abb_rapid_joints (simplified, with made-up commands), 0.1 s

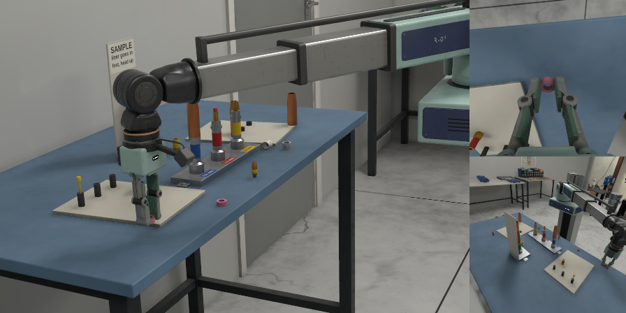R joints -56 88 193 193 0 -88 59, 525 699 889, 0 0 -100, 6 100 0, 19. Torso joints 651. Camera -205 1782 1388, 43 -85 -29, -90 -44 -5
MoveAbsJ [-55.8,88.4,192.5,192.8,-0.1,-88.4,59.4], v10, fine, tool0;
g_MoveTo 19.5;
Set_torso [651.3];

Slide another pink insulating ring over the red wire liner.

MoveAbsJ [-55.5,90.0,163.1,163.4,-0.1,-90.1,59.1], v1500, fine, tool0;
g_MoveTo 10.5;
